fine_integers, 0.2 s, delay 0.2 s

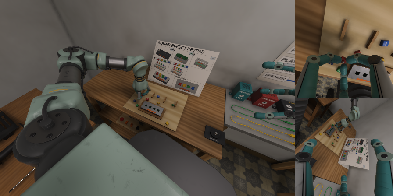R 478 -106 341, 6 87 -49, 90 16 40, 142, tips 0 -82 147, 71 41 147, -71 41 147. L 431 359 43, 1 0 -100, 84 -54 1, 13, tips 0 15 133, 13 -8 133, -12 -7 133. Base. Camera 87 48 570, 51 39 -76, 60 -80 0
47847,-10604,34101,-13009,-19624,-11959,14210,0,-8182,14668,7069,4079,14675,-7071,4081,14673,43111,35917,4342,27550,15070,171,1344,0,1489,13266,1335,-752,13284,-1205,-703,13274,0,0,0

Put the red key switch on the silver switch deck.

47871,-10668,34084,-13010,-19620,-11965,14210,0,-8180,14669,7068,4079,14675,-7068,4079,14675,40114,29359,4581,25985,17535,139,0,0,838,12862,437,-205,12628,-309,-201,12672,-1,-6,-5
